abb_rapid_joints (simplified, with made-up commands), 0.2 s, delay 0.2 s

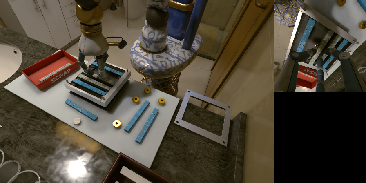R joints -11 13 -5 104 2 58 -6, 494 52 95, 8 1 -100, 97 21 8, 26, tips 0 -21 147, 18 11 147, -18 10 147. Torso joints 400. Camera 722 414 481, -51 -39 -77, -65 76 4
MoveAbsJ [-10.7,13.0,-4.6,104.2,1.5,58.1,-6.5], v10, fine, tool0;
g_MoveTo 25.9;
Set_thumb [0.0,-20.9,147.0];
Set_index [18.1,10.7,146.5];
Set_middle [-18.1,10.5,146.7];
Set_torso [400.4];

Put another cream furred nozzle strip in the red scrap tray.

MoveAbsJ [-10.4,13.4,-4.5,105.8,2.1,55.7,-7.0], v40, fine, tool0;
g_MoveTo 26.3;
Set_index [18.3,10.8,146.6];
Set_middle [-18.6,10.6,147.0];
